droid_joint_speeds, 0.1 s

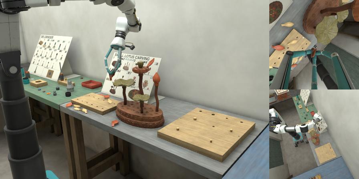R joints 95 23 -126 67 -62 90 18, 479 -149 221, -49 -16 -86, -82 -27 51, 4, tips 0 -13 199, 3 4 199, -5 4 199. Torso joints 487. Base. Camera -303 -1208 543, 63 71 -31, 74 -68 -4

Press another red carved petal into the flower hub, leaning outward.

[0.20, 0.09, -0.03, -0.27, -0.15, 0.39, -0.71, 0.98, 0.000, 0.000, 0.000, 0.000, 0.000, 0.000, 0.000, 0.000, 0.000, 0.000, 0.000, 0.000, 0.00]
